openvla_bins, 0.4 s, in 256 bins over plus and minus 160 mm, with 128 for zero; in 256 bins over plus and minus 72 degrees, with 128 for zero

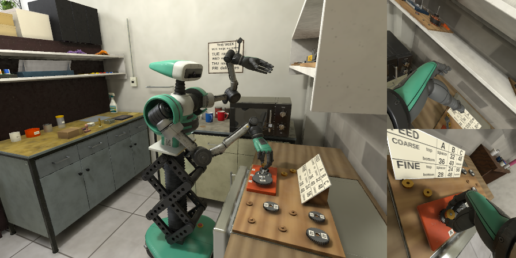R 367 180 1078, 3 96 27, 28 26 -93, 22, tips 14 28 124, 25 63 125, 5 67 126, -10 43 56, -22 42 51. L 400 -349 1183, 46 60 -65, -86 13 -49, 96, tips 15 12 123, 21 -106 124, 4 -106 125, -13 -107 122, -28 -104 102. Base. Camera 1409, -3 -96 -28

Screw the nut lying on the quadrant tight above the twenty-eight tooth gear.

128 128 128 128 128 128 84 128 123 128 128 133 128 128 131 128 128 127 129 128 128 128 128 128 128 128 128 128 255 128 128 128 128 128 128 128 128 128 128 128 128 128 128 128 128 128 128
